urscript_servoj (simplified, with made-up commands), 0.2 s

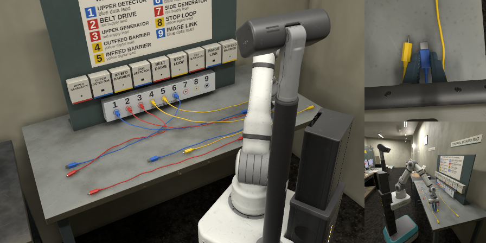R joints 68 30 111 -52 28 94, 193 -556 15, -23 -44 -87, -89 46 0, 15. Torso joints 428. Base. Camera -336 871 936, 52 -66 -54, -81 -59 -6
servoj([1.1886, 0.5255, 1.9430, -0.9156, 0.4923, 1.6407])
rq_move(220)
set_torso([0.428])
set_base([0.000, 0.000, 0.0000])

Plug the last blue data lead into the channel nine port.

servoj([1.1802, 0.4894, 1.9350, -0.8546, 0.5156, 1.5631])
rq_move(255)
set_base([0.000, 0.000, 0.0001])
